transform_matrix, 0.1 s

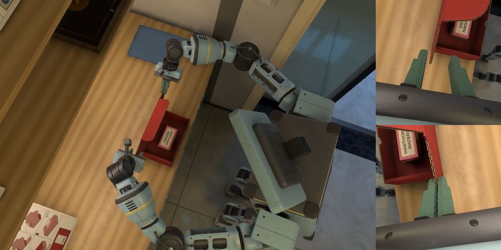R 629 -176 184, -3 56 -83, 100 5 0, 2. L 609 148 235, 4 -56 -83, -100 -6 -1, 32. Base. Camera 367 435 1591, 7 -34 -94, -92 -38 7
right matrix: -0.045 0.998 -0.031 0.629 0.826 0.055 0.561 -0.176 0.562 0.000 -0.827 0.184; gripper: 0.002
left matrix: 0.047 -0.998 0.038 0.609 -0.827 -0.060 -0.558 0.148 0.560 -0.005 -0.829 0.235; gripper: 0.032
base: 0.000 0.000 0.000

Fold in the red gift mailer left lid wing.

right matrix: -0.046 0.998 -0.032 0.629 0.827 0.056 0.559 -0.177 0.560 -0.001 -0.829 0.184; gripper: 0.000
left matrix: 0.044 -0.998 0.036 0.610 -0.828 -0.056 -0.559 0.147 0.560 -0.006 -0.829 0.230
